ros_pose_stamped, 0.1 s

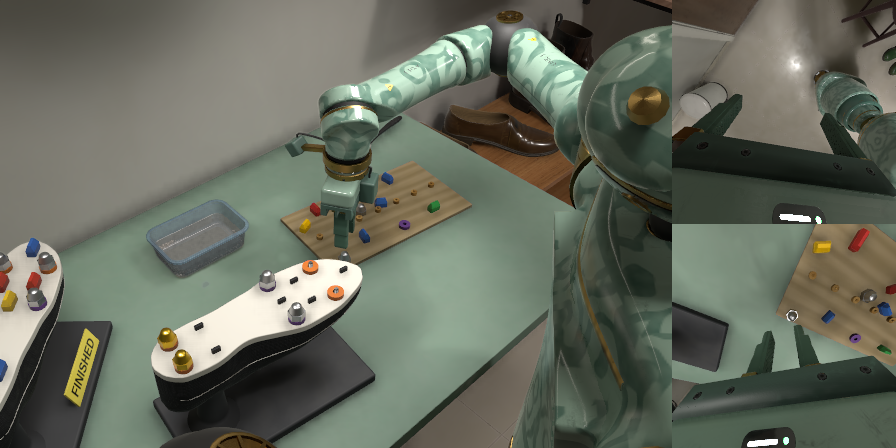R 431 -309 85, -1 1 -100, -4 -100 -1, 28. L 202 580 301, 0 0 -100, 0 -100 0, 110. Base. Camera 273 466 787, 16 -74 -66, -97 -23 2
right_pose: {position: {x: 0.4307, y: -0.3085, z: 0.0846}, orientation: {x: -1.000, y: 0.018, z: 0.004, w: 0.005}}
right_gripper: {position: 0.0284}
left_pose: {position: {x: 0.2019, y: 0.5795, z: 0.3006}, orientation: {x: 1.000, y: 0.000, z: 0.000, w: 0.000}}
left_gripper: {position: 0.1100}
base: {forward: 0.0000, left: 0.0000, turn_left: 0.000}

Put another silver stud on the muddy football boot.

right_pose: {position: {x: 0.4301, y: -0.3220, z: 0.0538}, orientation: {x: -1.000, y: -0.017, z: 0.000, w: 0.006}}
left_pose: {position: {x: 0.2020, y: 0.5796, z: 0.3005}, orientation: {x: 1.000, y: 0.000, z: 0.000, w: 0.000}}
base: {forward: -0.0001, left: -0.0001, turn_left: 0.000}
